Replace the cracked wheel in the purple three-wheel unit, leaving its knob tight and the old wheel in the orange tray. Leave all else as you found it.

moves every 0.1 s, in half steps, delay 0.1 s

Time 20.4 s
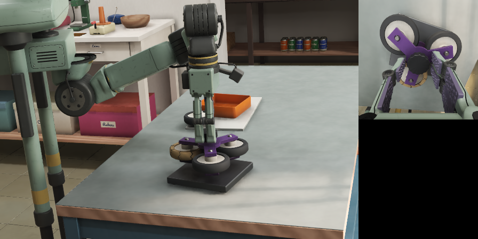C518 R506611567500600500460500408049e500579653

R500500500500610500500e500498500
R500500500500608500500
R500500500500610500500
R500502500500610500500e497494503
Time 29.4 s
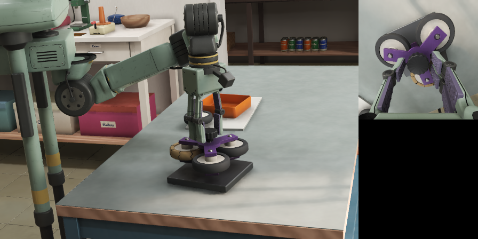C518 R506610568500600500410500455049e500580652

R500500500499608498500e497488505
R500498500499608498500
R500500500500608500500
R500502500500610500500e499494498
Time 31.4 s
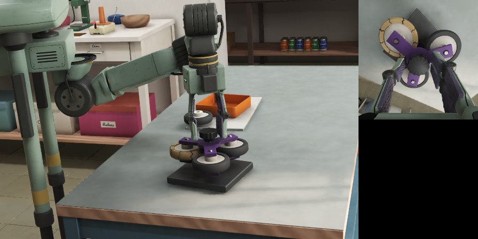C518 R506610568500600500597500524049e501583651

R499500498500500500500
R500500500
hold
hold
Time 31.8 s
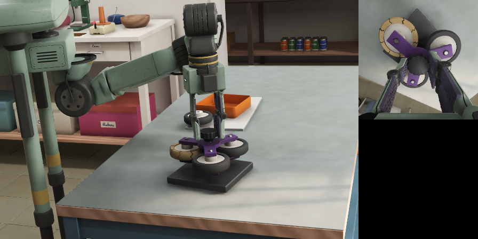C518 R506610568500600500597500524037e501583651

hold
R499500498500472500500
R499498498500428500500
R500498500500400500500
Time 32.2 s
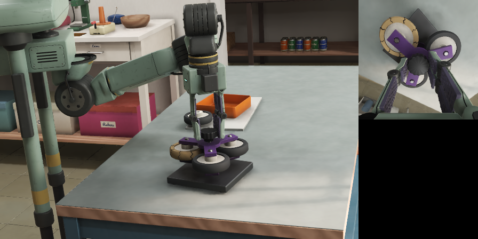C518 R506610568500600500588500548037e500582652

R500498500500392500500
R500496500500392500500
R500496500500390500500e491472508
R500496500500390500500
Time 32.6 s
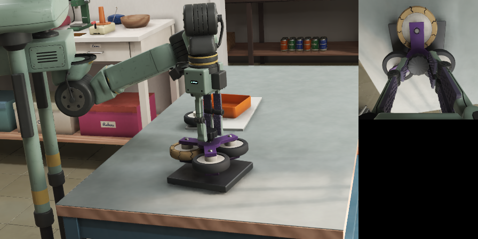C518 R506610567500600500525500597037e499577653

R500496500500388500500
R500496500500390500500
R500496500500390500500
R498496501500390500500
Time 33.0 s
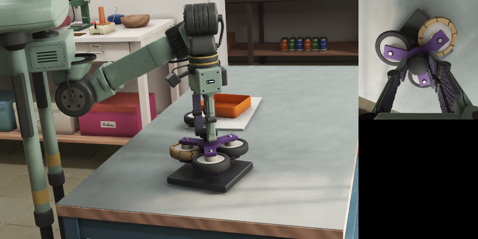C518 R506610567500600500445500584037e497572654

R500496503499390498500e493484508
R500496503500394500500e498496504
R500496503500390500500
R498496501500392500500e498496501
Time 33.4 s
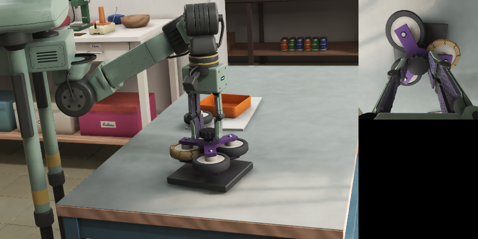C518 R506610567500600500401500517037e495569655

R498496501500390500500e501500502
R498496501500388500500e500500503
R497496503500392500500e500502500
R497496503500390500500e498498501
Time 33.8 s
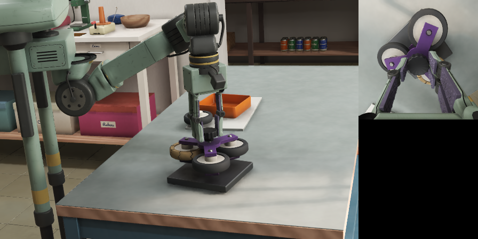C518 R506610567500600500422500438037e496570655

R497496503500392500500e502502499
R497496503500392500500
R497496503500392500500e502500499
R497496503500392500500e502502499
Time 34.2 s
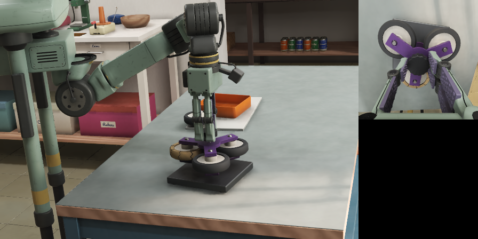C518 R506610567500600500483500402037e496569655

R496496501500392500500e500502497
R497496500500390500500e500502497
R497496500500390500500
R497496500500392500500
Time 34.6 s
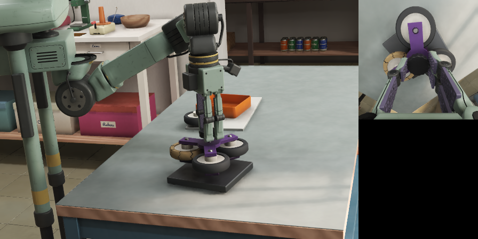C518 R506610567500600500561500421037e495569655

R497496500500392500500e488478502
R497496500500420500500e497494500
R497496500500464500500
hold
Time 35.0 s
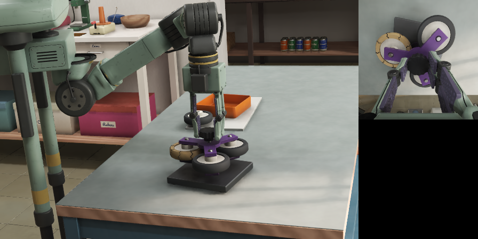C518 R506610568501600500597500475037e494566655

hold
R500500500500500500500
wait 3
R500500500500500500512
hold
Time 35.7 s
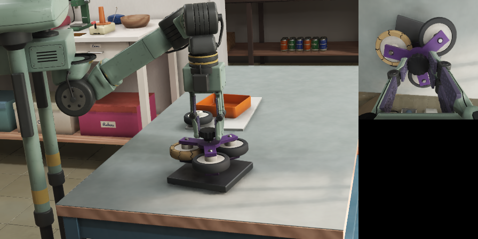C518 R506610568501600500597500476037e494566655

hold
hold
R500500500500506500500
R500498500500542500500
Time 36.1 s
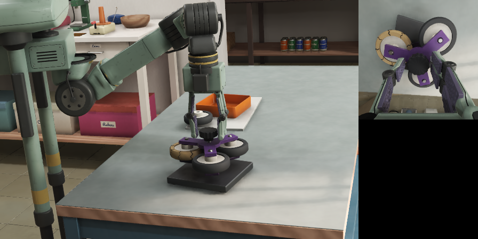C518 R506610567501600500597500476049e494566655

R498498501500586500500
R499500498500604500500
R500500500500608500500
R500502500500610500500
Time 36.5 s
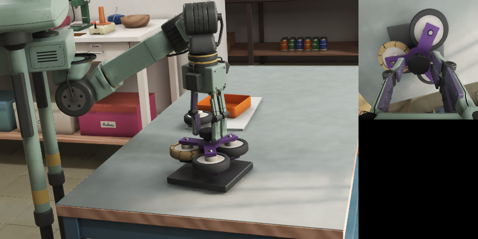C518 R506610567500600500556500417049e496571655

R500502500500608500500
R499502498500608500500
R500500500500612500500e511528491
R500500500502610499500
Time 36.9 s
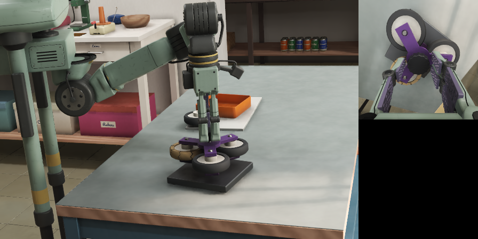C518 R506610568500600500486500401049e499577653

R500500500502608499500
R500500500500612500500e503508497
R500500500500608500500e500498503
R500500500500610500500
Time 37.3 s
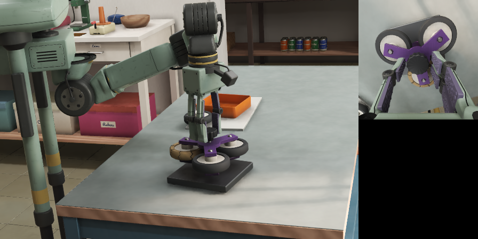C518 R506610567500600500418500443049e499579653

R500500500500606500500
R500500500500566500500
R500500500500526500500
hold
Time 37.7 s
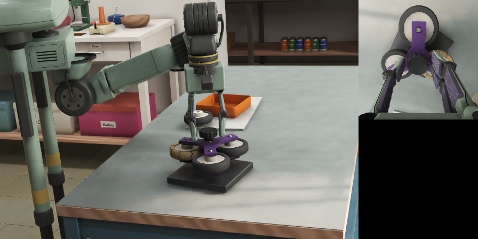C518 R506610568500600500400500502049e500581652

hold
R500500500500498500477
hold
hold
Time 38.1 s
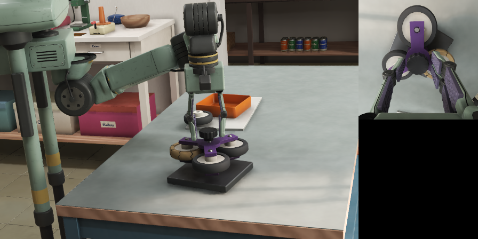C518 R506610567500600500400500501041e500581652

hold
hold
hold
R497500500500496500500
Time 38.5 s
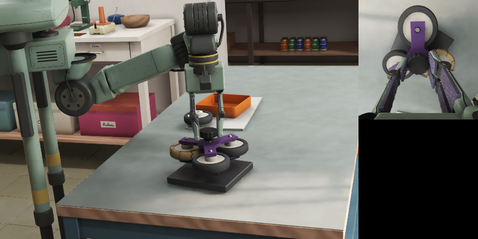C518 R506610567500600500400500501037e500580652

R497500500500458500500
R498500501500416500500
R498498501500394500500
R500498500500390500500
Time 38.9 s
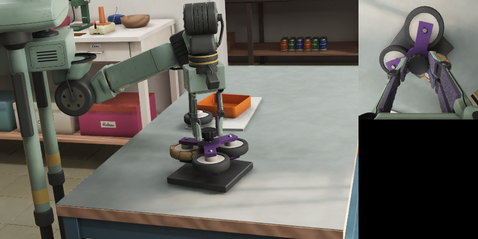C518 R506610567500600500408500461037e499577653

R500496500500388500500
R500496500500388500500
R500496500500390500500
R500496500500390500500
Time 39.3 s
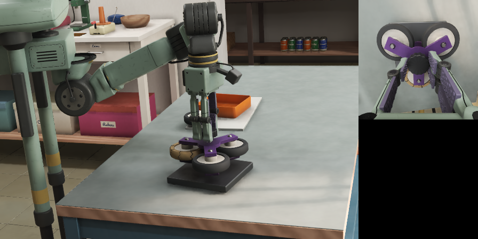C518 R506610567500600500478500402037e497572654

R500496500500392500500
R500496500500390500500e494490502
R498496501500390500500e501504502
R500500500500392500500
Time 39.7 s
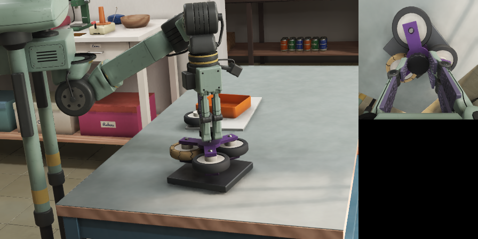C518 R506609567500600500548500412037e496569655

R500500500500390500500
R500498500499396498500
R501498502500434500500
R501500502500476500500
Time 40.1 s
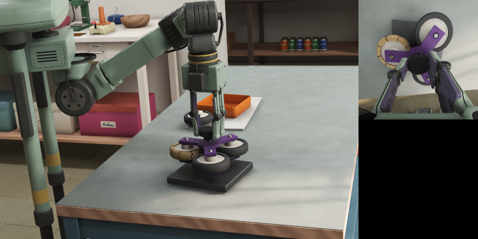C518 R506609567501600500596500471037e493564655

hold
hold
R500486500
R498474504500504500500
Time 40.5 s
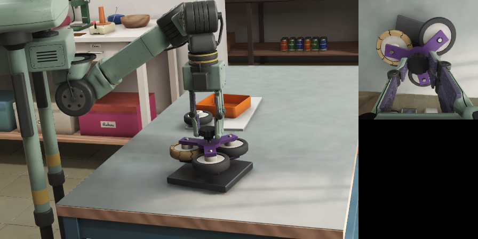C518 R506609568500600500597500476037e493564655

R492472522500512500500
R485478545501522502500e511512540
R479484573501526502500e521526565
R476494588500526500500e515518586
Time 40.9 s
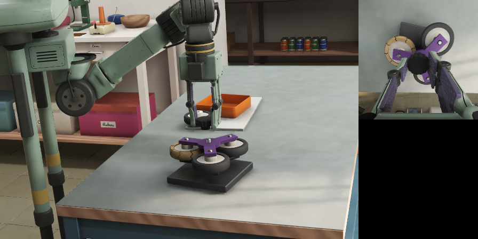C518 R504603574500600500594500465037e494565664

R472500597500528500500e504510597
R471506601501528502500e500514595
R475518590503526503500e500524582
R478532574503526503500e499528572
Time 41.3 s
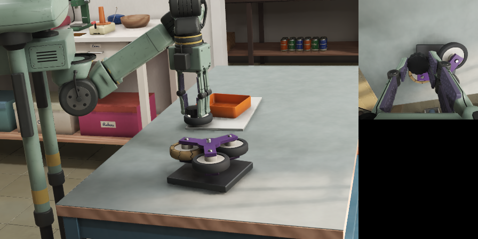C518 R498604595501600499585499447037e495569685

R482548561503528500500e496524565
R485562548503528500500e499528552
R489572532501528502500e507542538
R495576519501526502500e512546524
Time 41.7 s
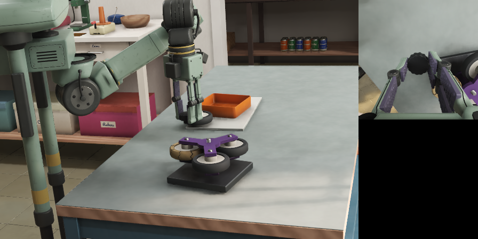C518 R494615608501600500572500430037e495576697

R498562510500518500500e510538515
R500542503500512500500e508526507
R500520500
hold
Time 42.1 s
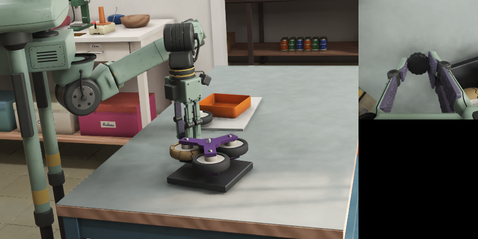C518 R493628610500600500562500421037e496582698

hold
hold
R500502500
R500506500
R500508500
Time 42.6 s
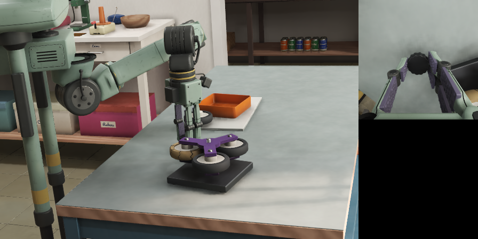C518 R493628610500600500562500422037e497582698

R500508500
R500510500
R500510500
R500508500
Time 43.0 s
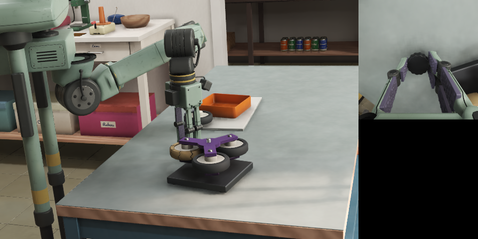C518 R493630609500600500562500422037e497583699

R500508500
R500510500
R500510500
R500508500
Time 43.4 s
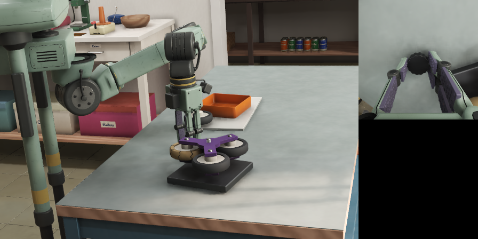C518 R493632610500600500562500422037e497584699

R500500500
hold
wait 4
R500500500500500500510
hold
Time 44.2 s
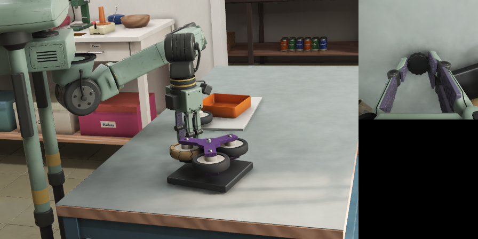C518 R493632610500600500562500422037e497584699

hold
hold
hold
hold
R500484500500500500540
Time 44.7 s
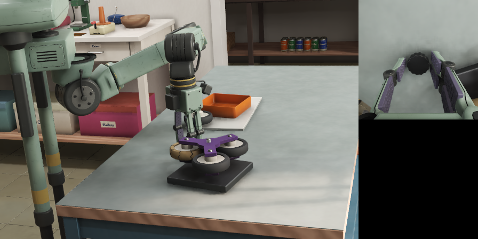C518 R493632610500600500562500422047e497584699

R500466500500502500540
R500450500500506500540
R502442496500510500540
R504430486500518500540
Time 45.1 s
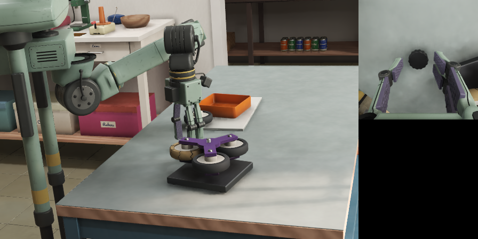C518 R493624609500600500560500420067e496579698

R507426474500524500540e504478461
R510432456500526500540
R515446436500526500500
R520466417500528500500
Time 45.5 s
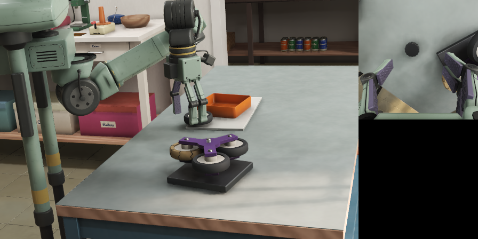C518 R496609602500600500544500410102e497574686

R523482404500528500500
R527494399502526499500
R527500393499526498500e503506392
R527502396497526497500e498512399
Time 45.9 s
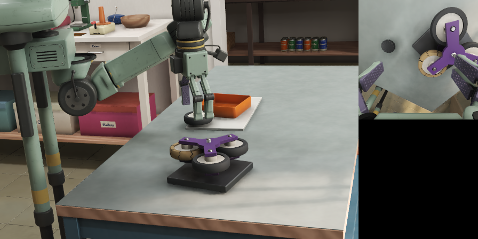C518 R501605581499600501525501403120e499573663

R526504407499526498500
R519506431499526498500
R512508454499526498500
R507506477497516497500
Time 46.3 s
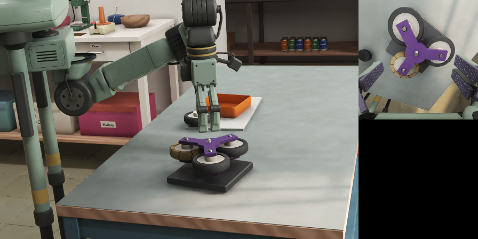C518 R506606562499600501503501400120e497575646

hold
hold
hold
R503514500
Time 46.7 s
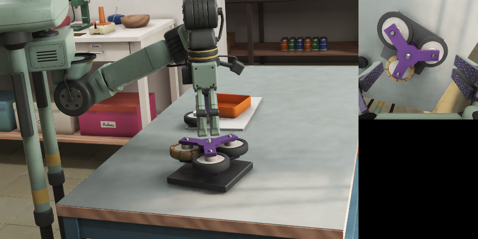C518 R506606562500600500501500400120e497575646

R503528500
R503538500
R500538500
R500534500
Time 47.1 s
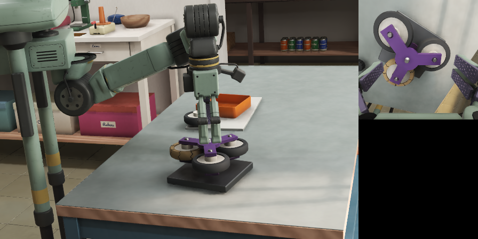C518 R506612562500600500501500400120e498579648

R500528500
R500516500
hold
hold
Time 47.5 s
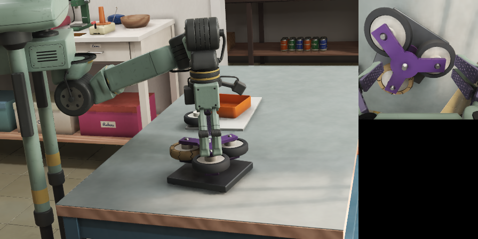C518 R506617562500600500501500400120e499580649

R500500500500500500464
hold
hold
hold
hold
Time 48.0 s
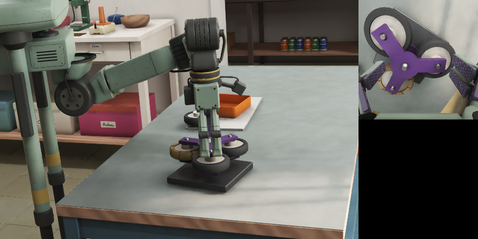C518 R506617562500600500501500400107e499580649

hold
hold
hold
R500498500
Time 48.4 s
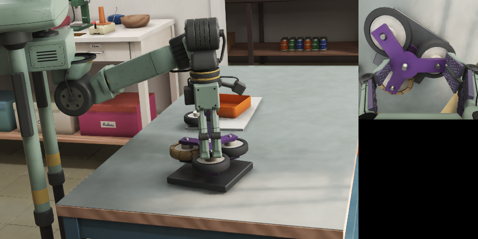C518 R506617562500600500501500400095e499580649

R500486500
R500474500
R501466502
R505464506500502500500
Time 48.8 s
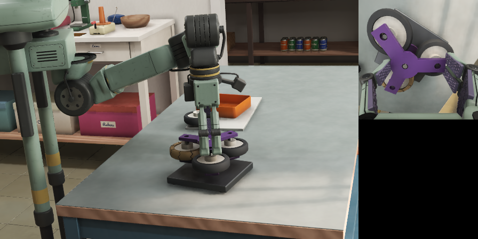C518 R506612562500600500501500400095e498578648

R515472529501506502500
R530480553501510502500
R545486575500510500500
R553492591500510500500
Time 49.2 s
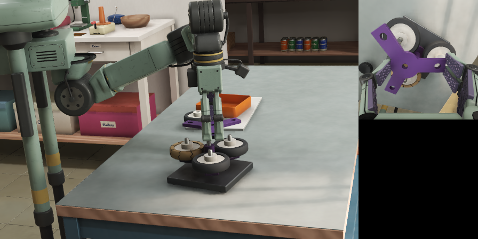C518 R511608570500600500495500400095e499576657

R554498593500510500500e513518580
R555504594500510500500e509516578
R551516585501510502500e496496578
R543528576503510500500e492496570
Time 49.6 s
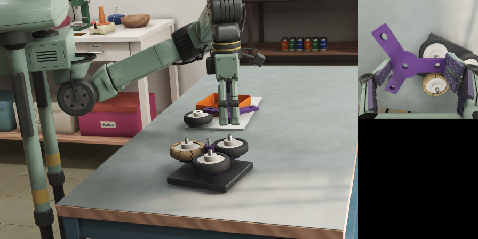C518 R524609592500600499487499401095e500578674

R536544564502510499500
R529560549500510500500
R521572532500510500500
R511578520500510500500
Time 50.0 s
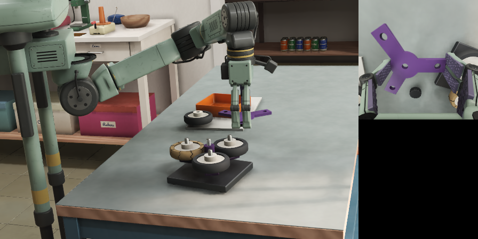C518 R530619603500600500480500402095e501584686

R505566509502508499500
R501544502500506500500
R500522500
hold
